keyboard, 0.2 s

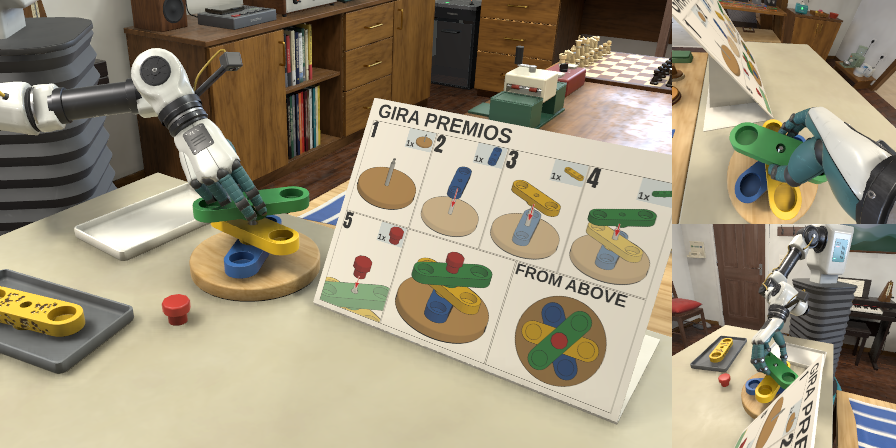R -128 431 944, 42 89 15, 32 1 -95, 44, tips 16 16 124, 24 75 126, 6 75 125, -10 43 56, -22 41 51. Base. Camera 544, 0 44 90, 100 0 0

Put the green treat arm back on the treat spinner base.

> f2 x15
